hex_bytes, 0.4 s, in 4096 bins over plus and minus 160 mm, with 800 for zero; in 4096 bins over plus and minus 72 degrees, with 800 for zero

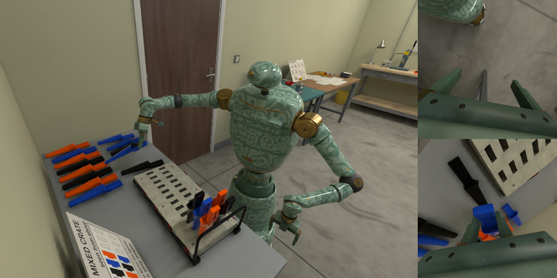R -328 594 950, -20 94 -29, 26 -24 -94, 35. L 405 888 657, 0 100 0, 77 0 -64, 110. Base. Camera 1515, 3 49 87, 100 -6 0

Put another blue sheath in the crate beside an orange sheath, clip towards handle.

9A3C8874A7FD8C3958C60800800800800800800000800800800
